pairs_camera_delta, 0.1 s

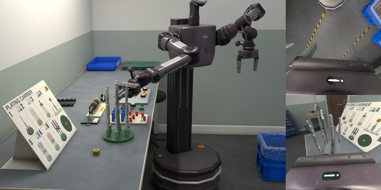R -118 10 1653, -51 44 -74, -85 -14 50, 10. L 606 -146 1993, 1 96 28, 91 -13 40, 110. Base. Camera 659, -1 -96 -28

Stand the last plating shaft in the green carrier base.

R: position x=+0 y=+5 z=+1 rotation rx=-0.1 ry=+0.0 rz=+0.1 grip=-10 | L: position x=+0 y=+0 z=+0 rotation rx=-0.1 ry=+0.0 rz=+0.0 | base forward=+0 left=+0 turn_left=+0.0
